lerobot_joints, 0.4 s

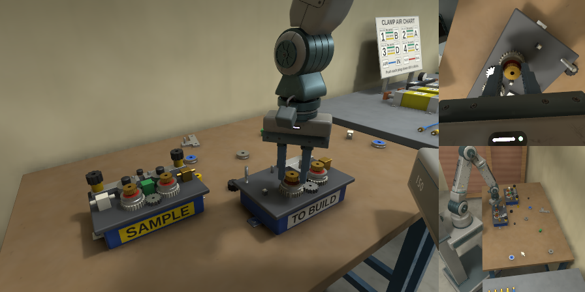R joints -17 25 -26 139 30 21 55, 382 -33 100, 0 0 -100, 100 0 0, 30. Torso joints 557. Base. Camera 345 397 359, 36 -83 -42, -92 -38 -5
{"j1.pos": -17.3, "j2.pos": 24.6, "j3.pos": -25.8, "j4.pos": 139.5, "j5.pos": 30.3, "j6.pos": 20.9, "j7.pos": 55.2, "grip.pos": 27, "t1.pos": 556.9, "forward.pos": 0.0, "left.pos": 0.0, "turn_left.pos": 0.0}

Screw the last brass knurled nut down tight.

{"j1.pos": -4.4, "j2.pos": 22.7, "j3.pos": -11.4, "j4.pos": 139.6, "j5.pos": 13.4, "j6.pos": 18.5, "j7.pos": 14.4, "grip.pos": 27, "t1.pos": 556.9, "forward.pos": 0.1, "left.pos": 0.0, "turn_left.pos": 0.0}
